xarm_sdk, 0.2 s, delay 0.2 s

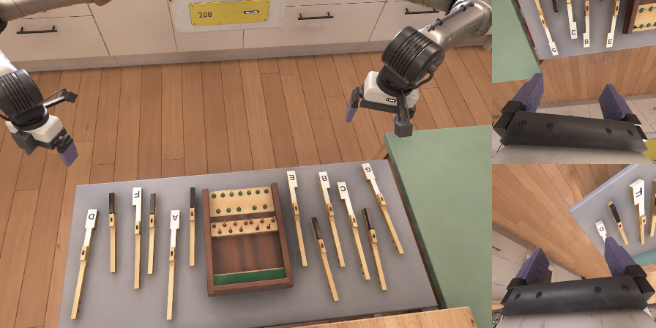R 421 -453 168, 19 -5 -98, 41 91 3, 94. L 471 275 271, 3 -2 -100, -32 -95 1, 94. Camera 867 -72 871, -46 8 -88, 12 99 3
right.set_servo_cartesian([421.1, -452.5, 168.1, 178.0, 11.0, 155.6])
right.set_gripper_position(850)
left.set_servo_cartesian([470.6, 274.7, 271.0, 179.3, -2.3, -18.4])
left.set_gripper_position(850)

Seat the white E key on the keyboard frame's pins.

right.set_servo_cartesian([459.2, -423.1, 145.2, 187.1, 14.4, 191.8])
left.set_servo_cartesian([470.4, 275.0, 271.3, 179.3, -2.3, -18.4])
